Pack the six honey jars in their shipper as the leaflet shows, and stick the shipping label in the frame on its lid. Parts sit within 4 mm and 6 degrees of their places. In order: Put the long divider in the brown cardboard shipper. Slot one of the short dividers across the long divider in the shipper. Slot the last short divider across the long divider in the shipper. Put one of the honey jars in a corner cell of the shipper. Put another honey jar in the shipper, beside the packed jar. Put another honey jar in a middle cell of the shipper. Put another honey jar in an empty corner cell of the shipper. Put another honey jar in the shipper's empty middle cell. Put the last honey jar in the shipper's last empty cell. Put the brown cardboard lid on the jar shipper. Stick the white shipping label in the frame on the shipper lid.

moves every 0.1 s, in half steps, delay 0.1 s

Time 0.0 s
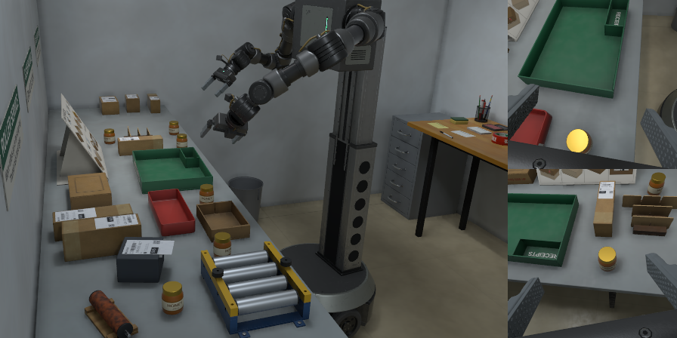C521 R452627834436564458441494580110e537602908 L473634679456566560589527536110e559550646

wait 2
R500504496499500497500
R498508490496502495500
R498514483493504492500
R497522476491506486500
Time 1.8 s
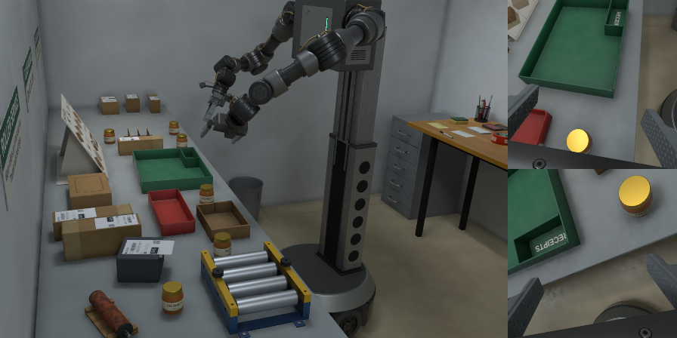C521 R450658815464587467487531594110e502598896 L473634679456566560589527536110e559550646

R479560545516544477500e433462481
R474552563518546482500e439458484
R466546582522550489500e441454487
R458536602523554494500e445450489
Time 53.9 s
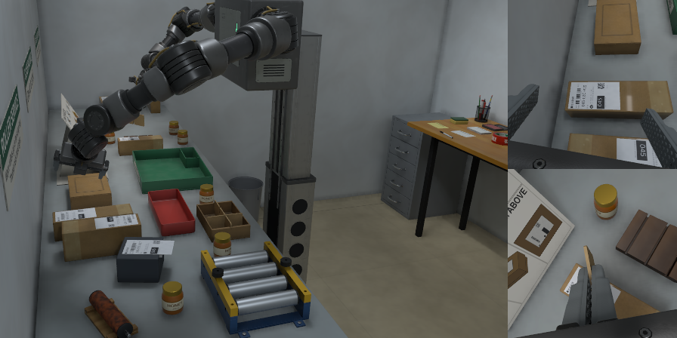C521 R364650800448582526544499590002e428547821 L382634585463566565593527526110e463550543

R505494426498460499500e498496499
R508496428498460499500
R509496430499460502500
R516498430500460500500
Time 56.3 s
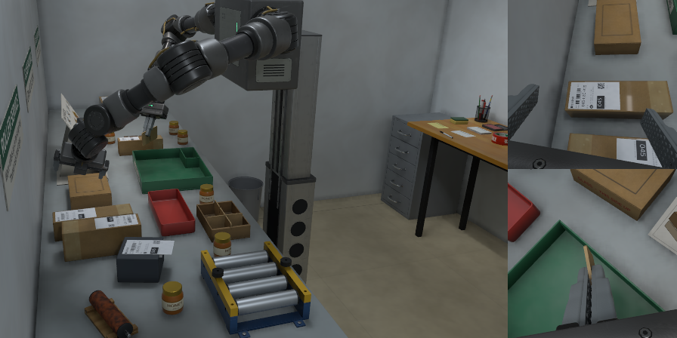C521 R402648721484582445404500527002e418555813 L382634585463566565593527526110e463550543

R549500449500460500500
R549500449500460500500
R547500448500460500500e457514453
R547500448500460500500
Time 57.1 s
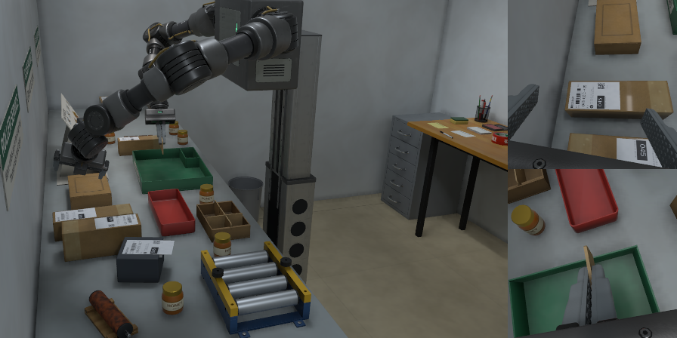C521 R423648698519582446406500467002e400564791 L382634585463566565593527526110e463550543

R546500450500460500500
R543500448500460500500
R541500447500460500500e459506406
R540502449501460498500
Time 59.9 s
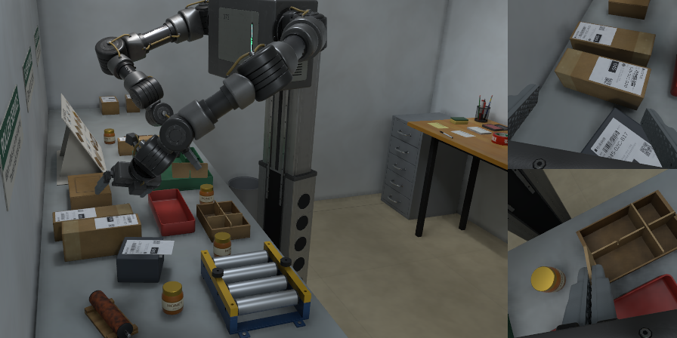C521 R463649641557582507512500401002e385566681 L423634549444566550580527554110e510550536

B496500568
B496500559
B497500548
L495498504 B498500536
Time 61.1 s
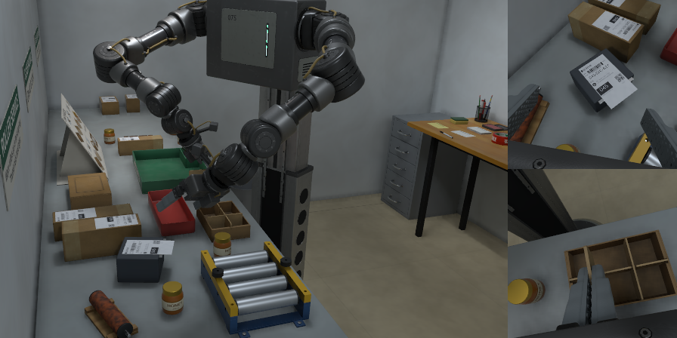C521 R477649631554582520535500406002e392566648 L460634533434566535564527572110e551550541

hold
R507506495
R518514487
R530522482
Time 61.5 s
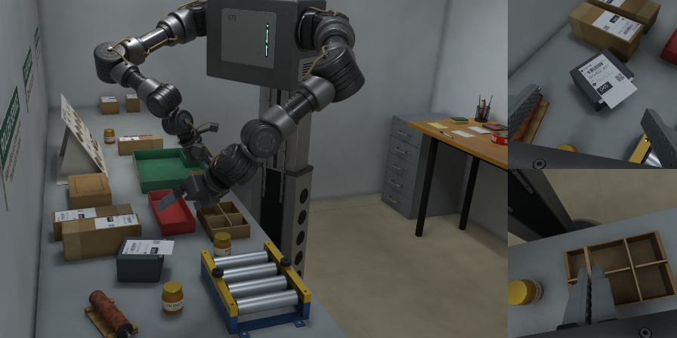C521 R477650630554582520534500406002e392566648 L460634533434566535564527572110e551550541

R532524478
R528522481
R518516487
R510508494
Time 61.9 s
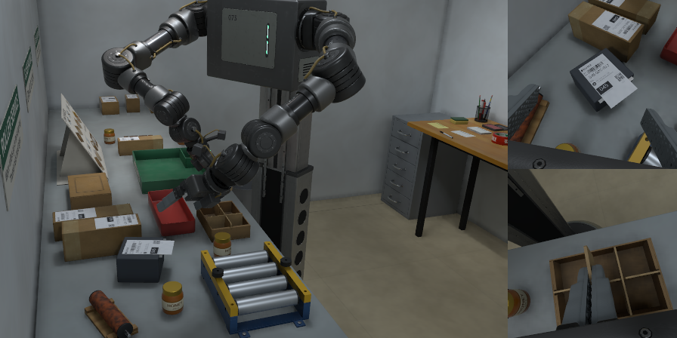C521 R484655626554582520535501406002e400570643 L460634533434566535564527572110e551550541

R503502499
hold
hold
R505512516500498500500
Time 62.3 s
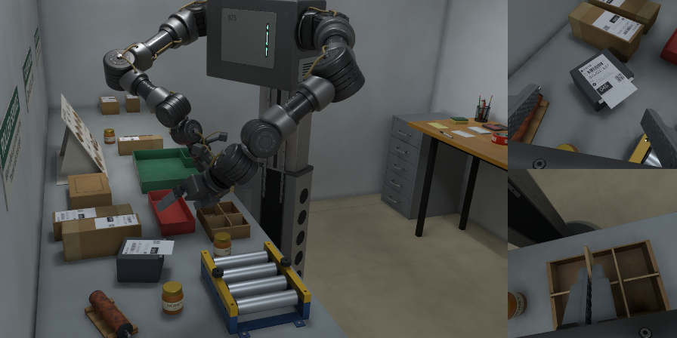C521 R484655626554582520534500406002e400571643 L460634533434566535564527572110e551550541

R510526532
R513542540
R512552538
R507556526
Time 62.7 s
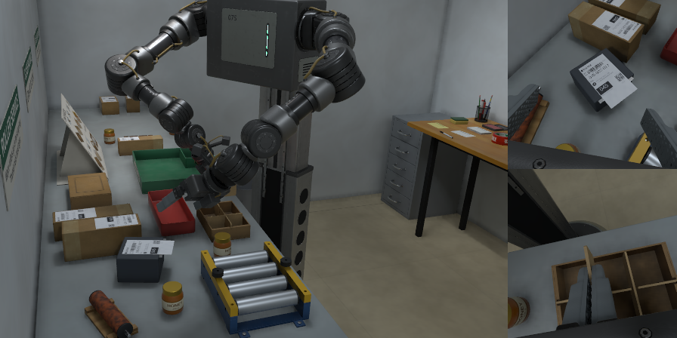C521 R486661632554582521535500406002e401575645 L460634533434566535564527572110e551550541

R503548511
R502538501
R500530500
R500526500
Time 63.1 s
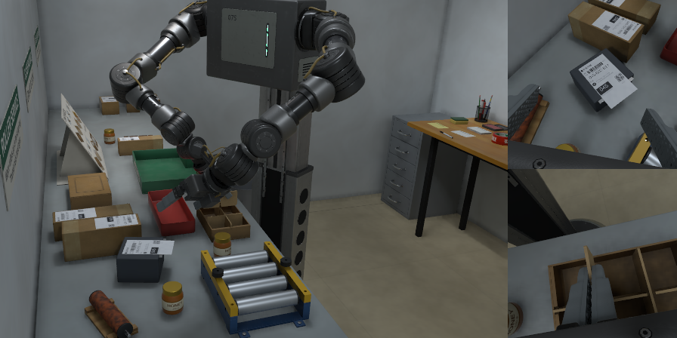C521 R487672634554582521535501406002e404583647 L460634533434566535564527572110e551550541

R500526500
R499526502
R499528502
R500530500
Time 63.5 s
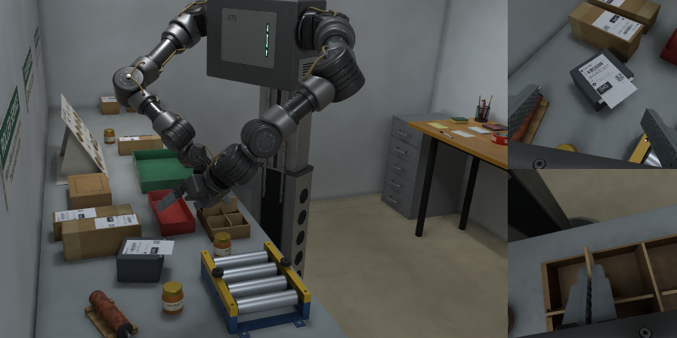C521 R487677635554582521535500406002e406586648 L460634533434566535564527572110e551550541

R500532500
R500528500
R500522500
R500514500
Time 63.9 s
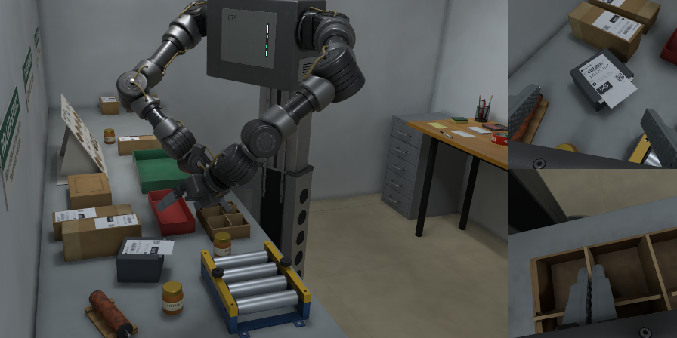C521 R487682634554582521535500406002e408588649 L460634533434566535564527572110e551550541

hold
hold
R500502500500500500516
hold
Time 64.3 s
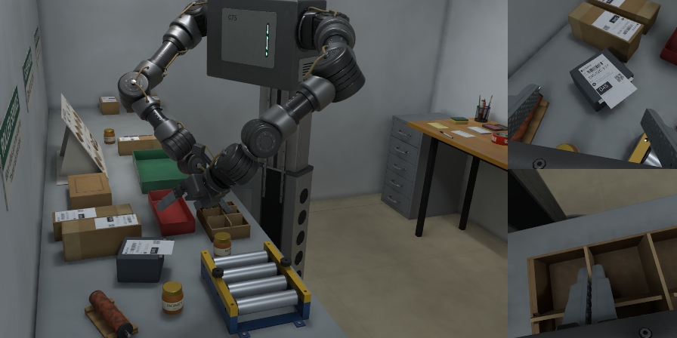C521 R487683634554582521535500407002e409589649 L460634533434566534564527572110e551550541

hold
hold
R499496502 L500500500500498500464
R499480502 L501506494502486496500
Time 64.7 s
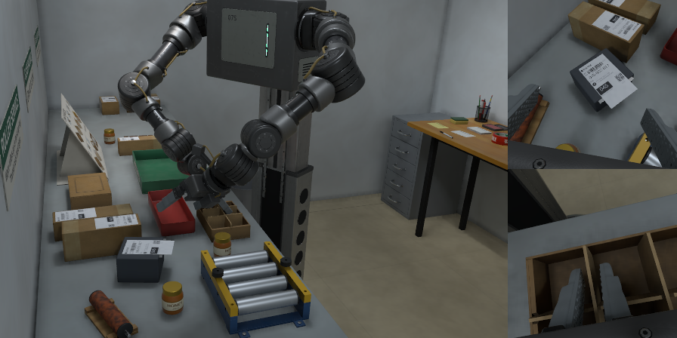C521 R487684634554582521536500407018e409589649 L460634533434566534564527572110e551550541

R500462500 L502516488505474496500
R500442500 L501522485505466494500
R500428500 L502524483505464494500
R495414497 L502522483505464494500
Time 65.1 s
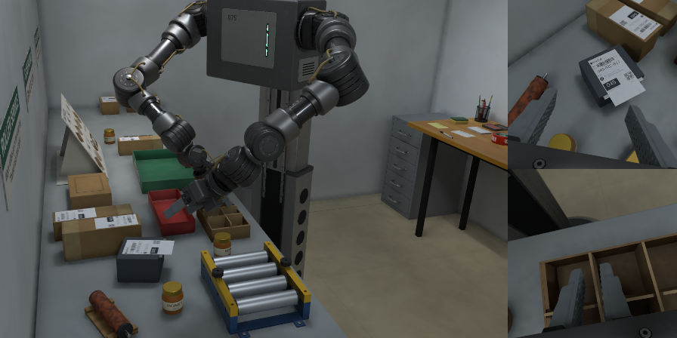C521 R487674635554582520535500406018e406585648 L460637530431568524550522584074e554552541

R485414494500500500540 L501522485505466494500
R468434488500500500540 L501522485505466494500
R456466484501500498540 L502524483505464494500
R458488485501500498540 L502524483507464495500
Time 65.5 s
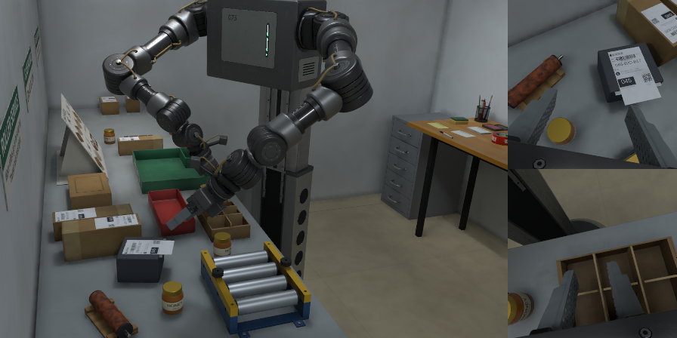C521 R482659633553582520535500406039e399575647 L460642527430570509529516594074e557556542

R466496487500500500527 L503522481507464495500
R477500492 L504524484507464495500
R479502493 L504522484506464497500
R465500489 L504524484506464497500
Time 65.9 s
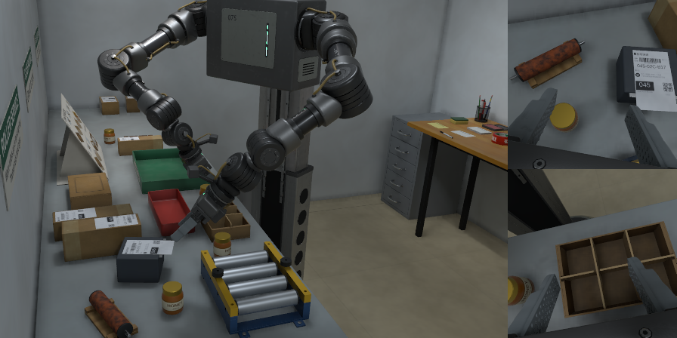C521 R475659630554582520535500406073e394571648 L461648523432573493500510600074e558561543

R451500481 L502522483506464497500
R446500479 L503522486506464497500
R451500481 L503520486508466497500
R470500489 L506522485508466497500
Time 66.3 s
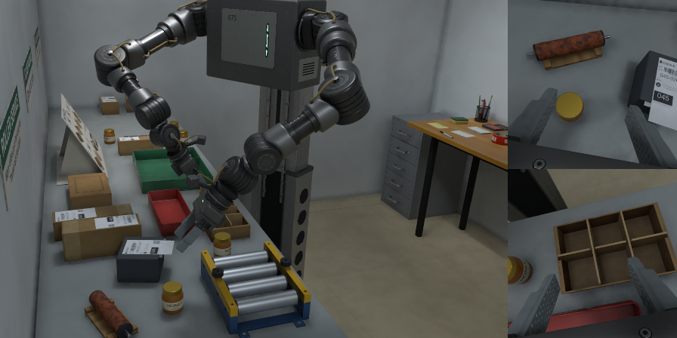C521 R466659627554582520535500406073e392569650 L462652520437575481478506597074e557564544

R488500496 L506522485507464499500
L505522487505466498500
L506520488505470498500
L502510492504480500500
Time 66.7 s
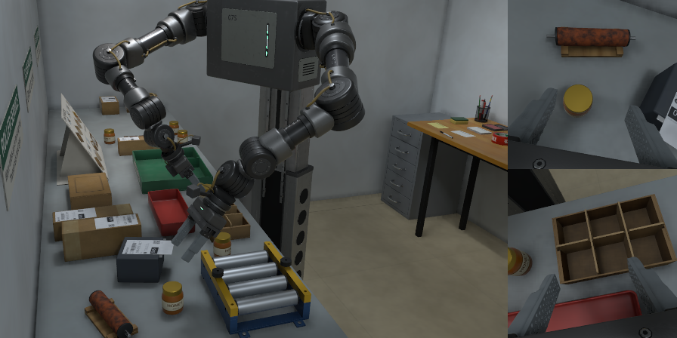C521 R464659626554582520535500406073e391568650 L463657516444577469453501588074e554569546

L501504498503492499500
hold
hold
L500500500
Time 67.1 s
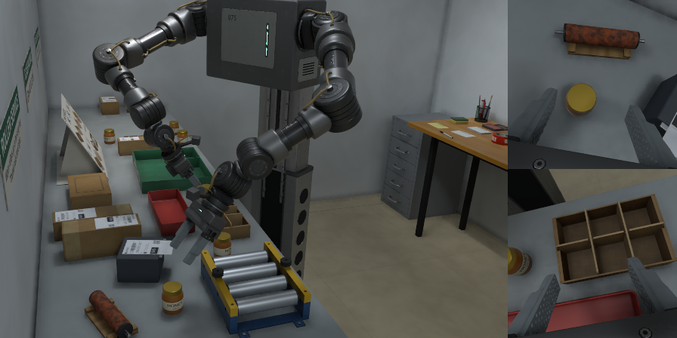C521 R464659626554582520535500406073e391568650 L463657516446578468449500586074e554569546

hold
L496508495500500500492
L489524487
L482542479
L477558475
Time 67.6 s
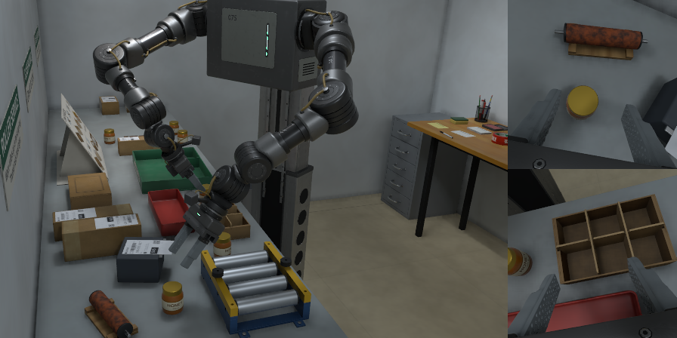C521 R464659626554582520535500406073e391568650 L462661514446578468449500586066e552571547

L480564478498502499500
L487560486
L494550495
L500538500
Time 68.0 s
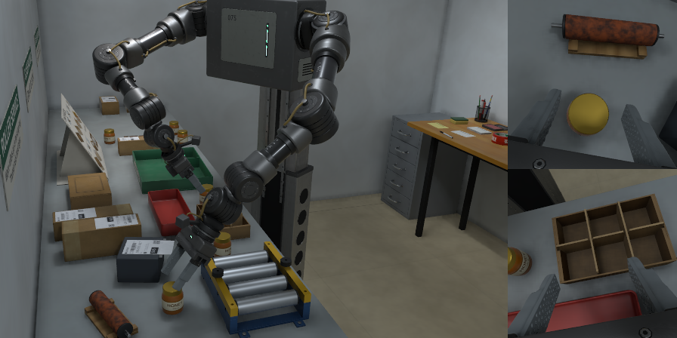C521 R463659626554582520535500406073e391568650 L458674510446578469450500587066e540581553

L502524501
L502512501
hold
hold
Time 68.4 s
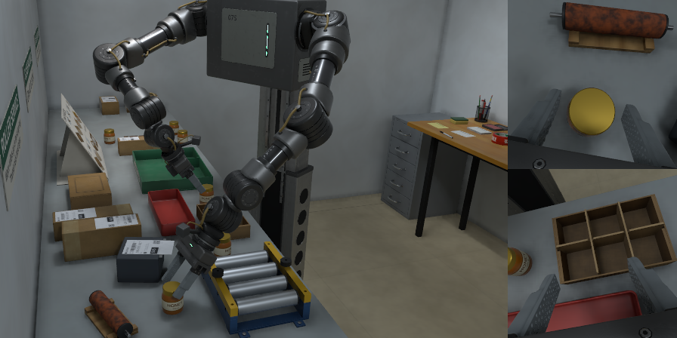C521 R464659626554582520535500406073e391568650 L458678510446578468450500587066e538583555

L500498500500500500471
hold
hold
hold
hold
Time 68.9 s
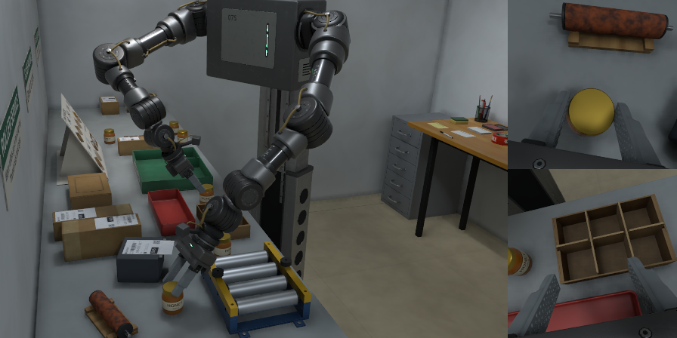C521 R464659626554582520535500406073e391568650 L458678510446578468450500587046e538583555

hold
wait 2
L500482500
L500464500
L500440500
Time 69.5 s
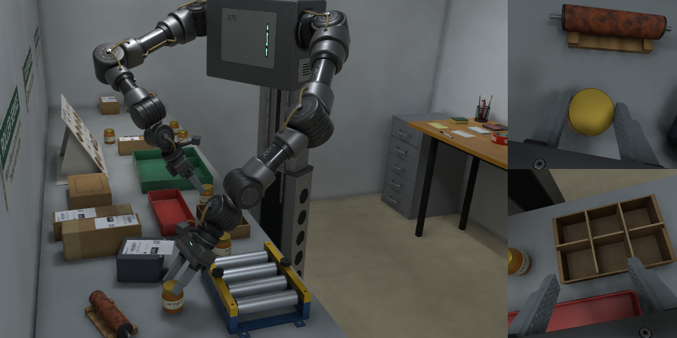C521 R464659626554582520535500406073e391568650 L458675510446578468450500587045e539582555

L502426501e531446467
L501406503e535434464
L502400510500502500500e540434467
L510414537500510500500e551444472
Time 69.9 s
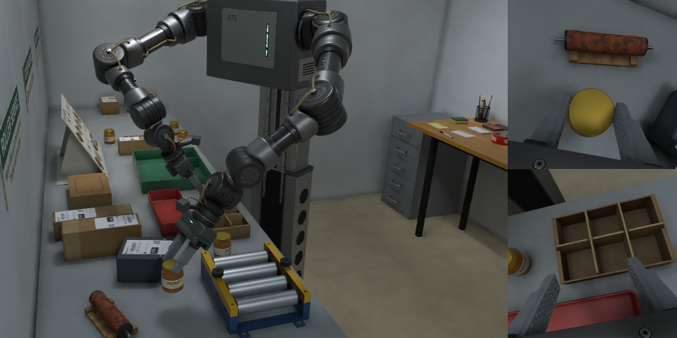C521 R464659626554582520535500406073e391567650 L458657511446578468450501587045e547568546

L522442566500520500500e558458480
L530470590502526501500e562476489
L534488603502530501500e556488496
L538500610500534500500e550496499
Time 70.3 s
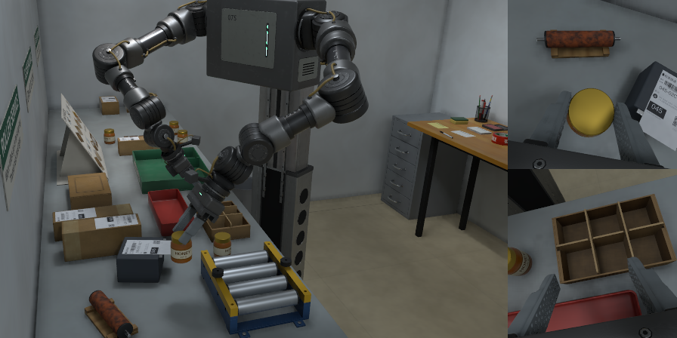C521 R464659626554582520535500406073e391567650 L463649525442578476463500593045e556563544

L537500612500534500500e546500502
L536502613502534501500e541504503
L536500613502534501500e537502503
L538500612500534500500e532500503
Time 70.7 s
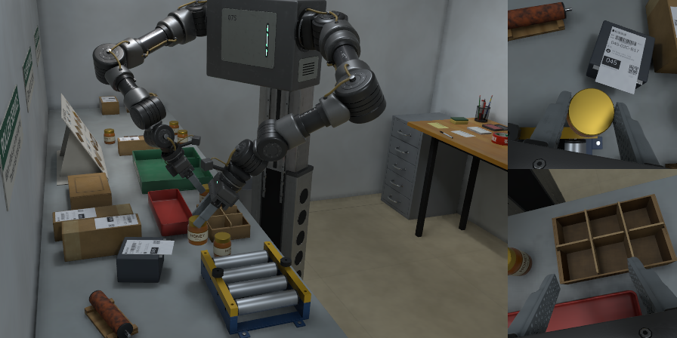C521 R464659626554582520535500406073e391568650 L470649548438578491486500599045e566562544

L539500611500532500500e527504505
L538500610500532500500e524508506
L536500609502532501500e520510506
L537500607502532501500e515510506
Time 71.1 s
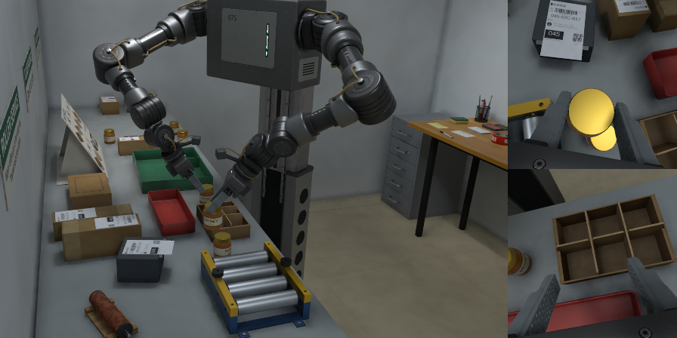C521 R464659626554582520535500406073e391568650 L478649571438578505509501600045e572563545

L536500604500532500500
L537500603500530500500
L534498599500530500500
L529498583500524500500
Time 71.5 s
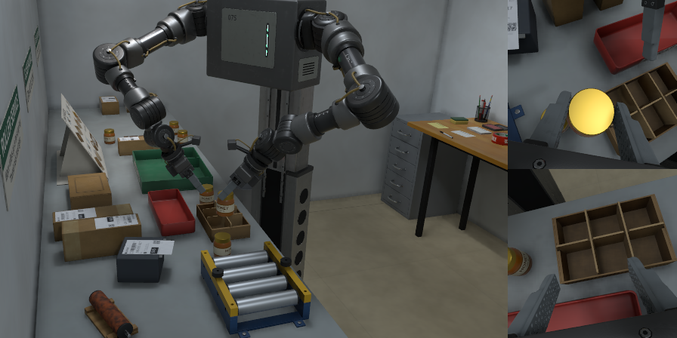C521 R464659626554582520535500406073e391568650 L486649593440578519531501595045e574566546

L523500564503518499500
L514500534503510499500
hold
hold
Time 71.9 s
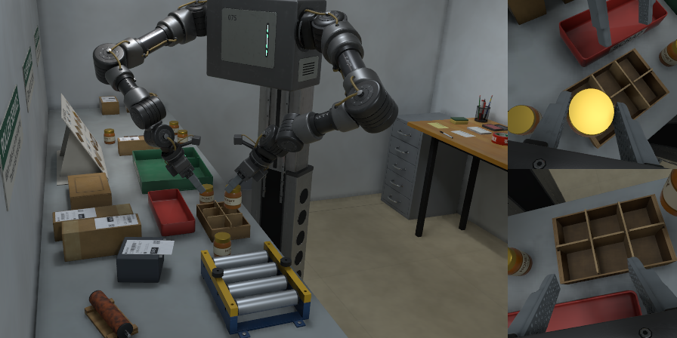C521 R464659626554582520535500406073e391568650 L490649603443578526542500591045e574569547

hold
hold
L479506510499500502500e471508499
L459516517
L448532522
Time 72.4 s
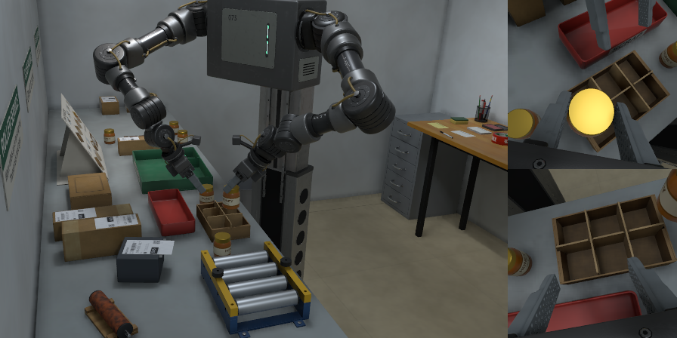C521 R464659626554582520535500406073e391568650 L487650605442577526542500591045e572570547

L449544521
L466548514
L488546505
L502540501
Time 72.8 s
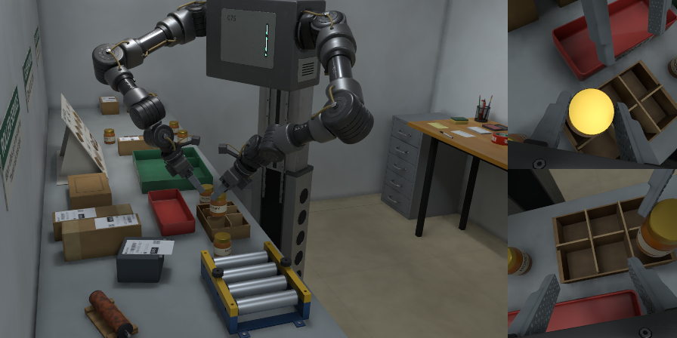C521 R463659626554582520535500406073e391568650 L478659608443578526542500591045e561577549

L503532499
L502534501
L500540500
L500546500
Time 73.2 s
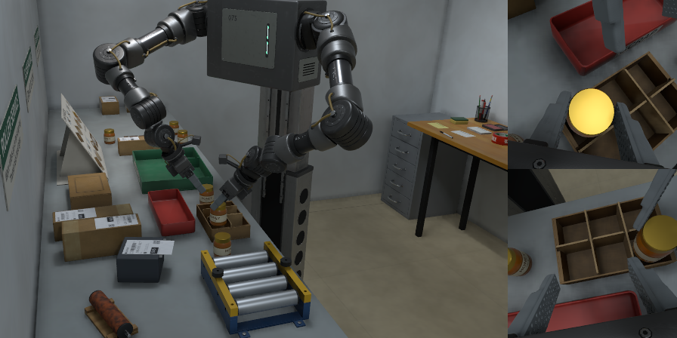C521 R464659626554582520535500406073e391568650 L479668608443578526542500591045e561584553

L500544500
L502536501
L500524500
L500512500
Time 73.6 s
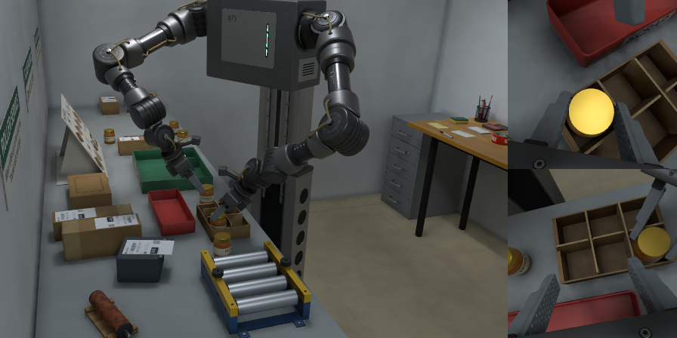C521 R464659626554582520535500406073e391568650 L479676608442578526542500591045e561588555

hold
hold
L500502500500500500510
hold
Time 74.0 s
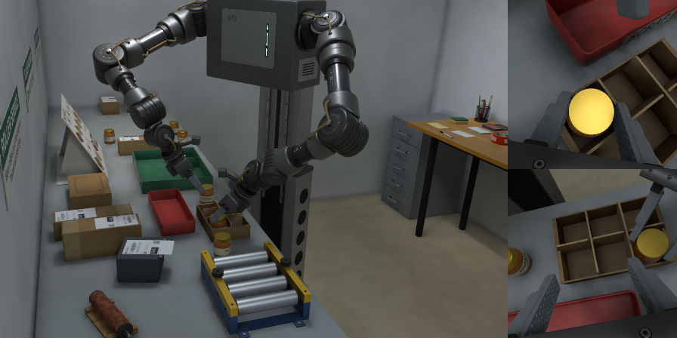C521 R464659626554582520535500406073e391568650 L478677608442577526542500591045e561589556

hold
L500500500
L500490500e495488493
L500472500e498480487
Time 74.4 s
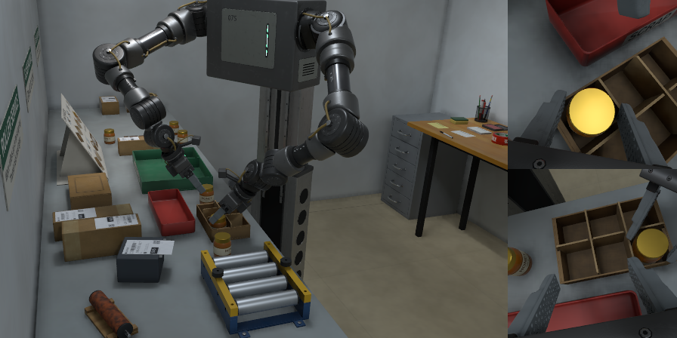C521 R464659626554582520535500406073e391568650 L479676608442577526542500591055e560588556

R506500489500508500500 L500452500
R514500469500520500500 L502438501
R520498452500530500500 L509430491500496500500
R523498447500536500500 L522428480499488497500
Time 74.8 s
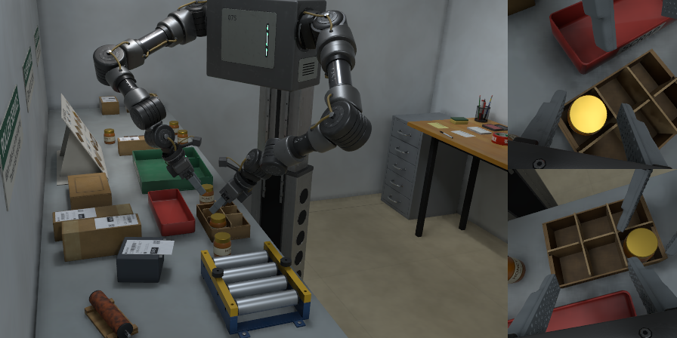C521 R465659621555582515526500404073e391569650 L479666608442577526542501591055e561583553

R524498445500538500500 L538440461499480497518
R523498447500536500500 L551460445499472497500
R522498448500534500500 L563478436499466497500e586468500
R520498454500530500500 L567484431499464497500e588468505
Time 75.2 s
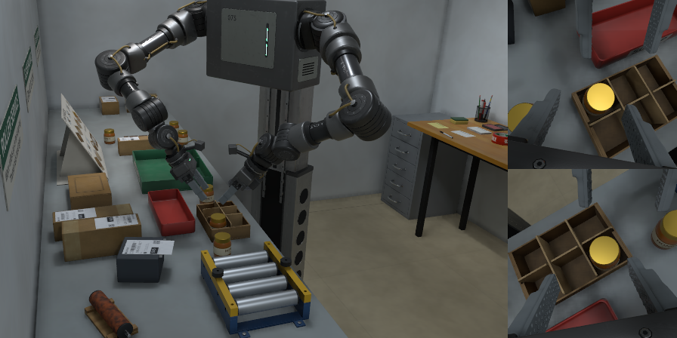C521 R471658609557582499498501400073e393573650 L489655597440579514523501597073e577573550

R515500463498524499500 L567486431499464497500e585470510
R509500473498518499500 L566486433499464497500
R508500475500518500500 L559488438499468497500
R513498466499522502500 L548490451501474498500
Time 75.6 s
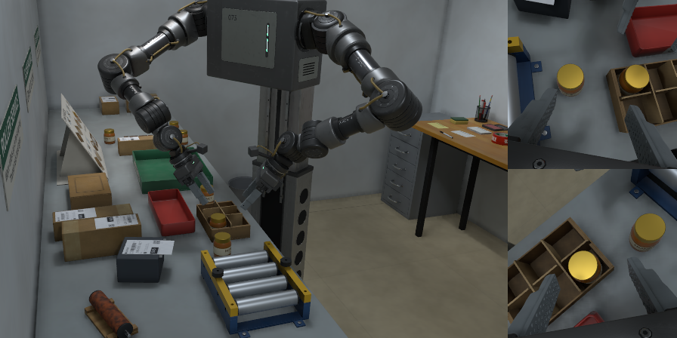C521 R473658603557582491484500401073e395575650 L501652584440580500500501600073e590569551

R518498457499528502500 L532494469501482498500
R519498451500532500500 L515498485
R518500448500536500500
R519500447500538500500
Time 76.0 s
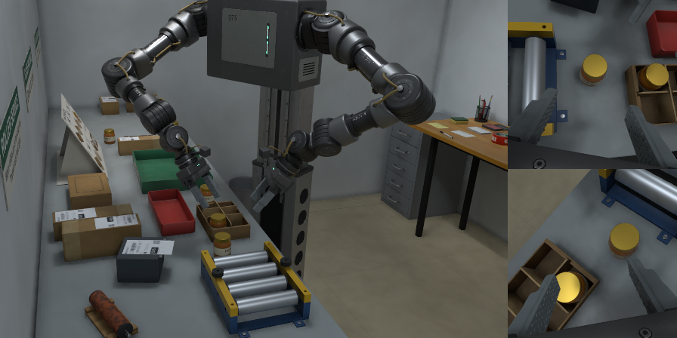C521 R477658594554582480464500407073e398578649 L507651579441581494490500599073e598565554

R519498447500536500500
R519498451500532500500
R514498464497524501500
R507498483497512501500
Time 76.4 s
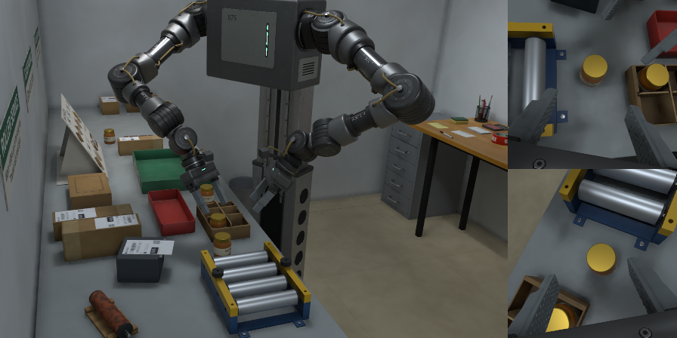C521 R481658582546582467441500419073e405582646 L507651579441581494490500599073e598565554

R500500496500504500500
hold
R499500502
hold
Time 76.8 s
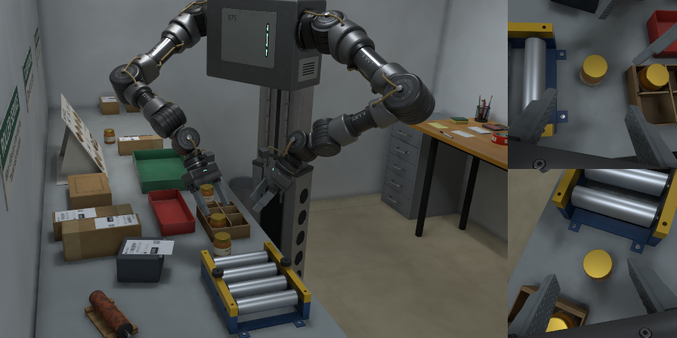C521 R481658582546582466440500420073e405582646 L507651579441581494490500599073e598565554

hold
hold
hold
R508516493500500500492
R517534484
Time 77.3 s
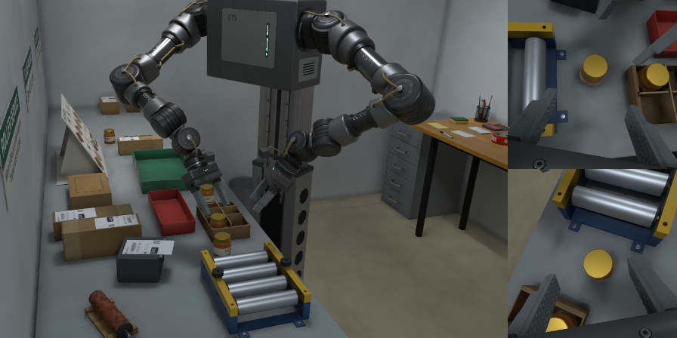C521 R481658582546582466440500420073e405582646 L507651579441581494490500599073e598565554

R524552479
R525560477
R519562485
R508554493497502501500
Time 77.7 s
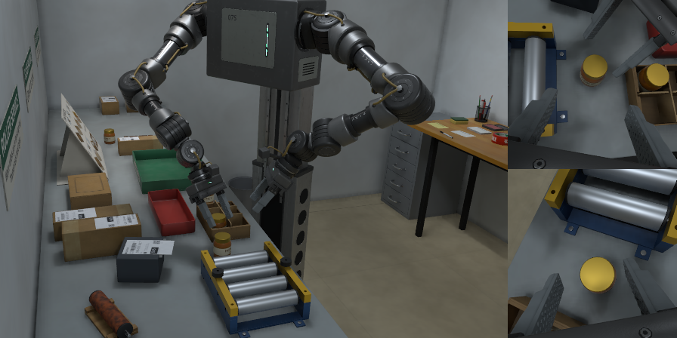C521 R486669577546582466440501420065e416588644 L507651579441581494490500599073e598565554

R501542498
R500532500
R500518500500500500500
hold
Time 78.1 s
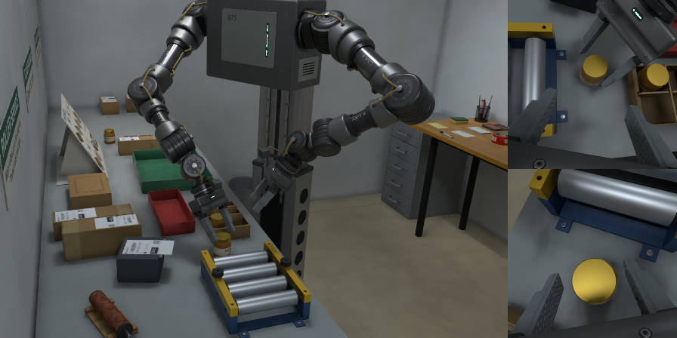C521 R486677577545582465439500421065e420591644 L507651579441581494490500599073e598565554

hold
R500500500500500500471
hold
hold
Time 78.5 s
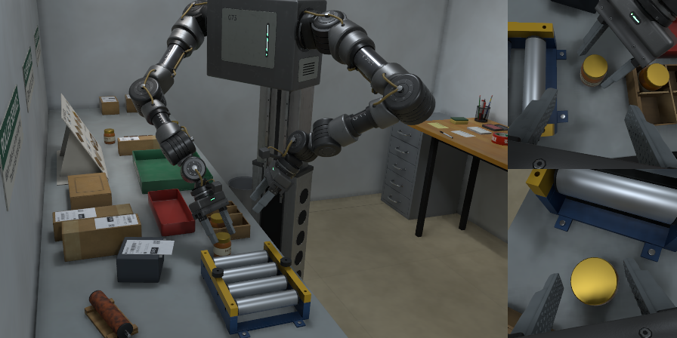C521 R487678577545582465439500420065e420592644 L507651579441581494490500599073e598565554

hold
hold
hold
hold
